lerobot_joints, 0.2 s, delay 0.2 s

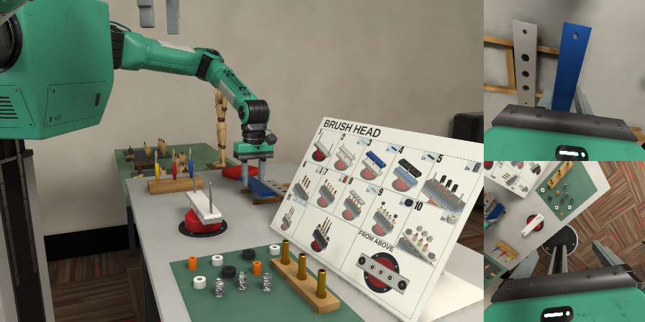R joints 98 38 -59 123 -63 115 -87, 396 -151 453, 0 0 -100, 0 -100 0, 110. L joints 79 59 -105 112 75 -70 -4, 492 304 48, -1 0 -100, -87 -49 1, 40. Torso joints 684. Base. Camera 632 -796 381, -15 96 -24, 99 15 -1
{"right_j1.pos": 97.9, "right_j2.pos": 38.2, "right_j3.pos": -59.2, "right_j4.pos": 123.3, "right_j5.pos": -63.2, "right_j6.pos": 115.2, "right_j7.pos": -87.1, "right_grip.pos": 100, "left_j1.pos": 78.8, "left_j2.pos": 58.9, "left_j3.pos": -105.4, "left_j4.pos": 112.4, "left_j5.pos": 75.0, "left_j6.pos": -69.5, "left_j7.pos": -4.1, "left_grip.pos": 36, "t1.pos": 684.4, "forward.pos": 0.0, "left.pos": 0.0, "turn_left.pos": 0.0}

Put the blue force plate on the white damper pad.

{"right_j1.pos": 97.8, "right_j2.pos": 38.2, "right_j3.pos": -59.3, "right_j4.pos": 123.4, "right_j5.pos": -63.3, "right_j6.pos": 115.1, "right_j7.pos": -87.1, "right_grip.pos": 100, "left_j1.pos": 83.0, "left_j2.pos": 54.2, "left_j3.pos": -103.1, "left_j4.pos": 119.8, "left_j5.pos": 81.5, "left_j6.pos": -75.3, "left_j7.pos": 5.6, "left_grip.pos": 27, "t1.pos": 685.5, "forward.pos": 0.1, "left.pos": -0.1, "turn_left.pos": 0.0}
